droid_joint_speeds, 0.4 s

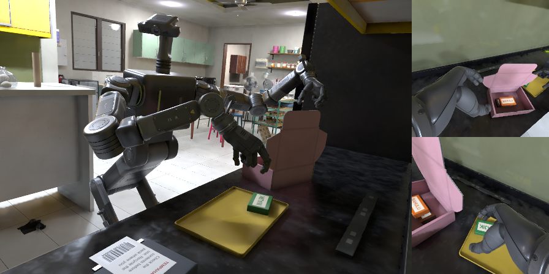R joints 72 36 -54 97 64 -70 46, 571 -83 109, -8 38 -92, 98 22 0, 69, tips 15 5 125, 24 89 125, 6 88 125, -10 41 66, -21 39 60. L joints 73 60 -23 78 97 -87 26, 538 366 282, -4 -67 -74, -100 5 0, 60, tips 15 -9 124, 24 -84 126, 6 -84 125, -10 -40 66, -21 -39 60. Torso joints 227. Base. Camera 999 -776 371, -65 73 -23, 73 68 8

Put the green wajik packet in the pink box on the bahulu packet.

[0.11, -0.20, 0.05, -0.87, 0.41, 0.07, -1.05, 0.29, 0.000, 0.000, 0.000, 0.000, 0.000, 0.000, 0.000, 0.000, 0.000, 0.000, 0.000, 0.000, 0.000, 0.000, 0.000, 0.00, 0.00, 0.00, 0.01, 0.00, 0.00, 0.00, 0.38, 0.000, 0.000, 0.000, 0.000, 0.000, 0.000, 0.000, 0.000, 0.000, 0.000, 0.000, 0.000, 0.000, 0.000, 0.000, 0.000, 0.000, 0.000, 0.000]
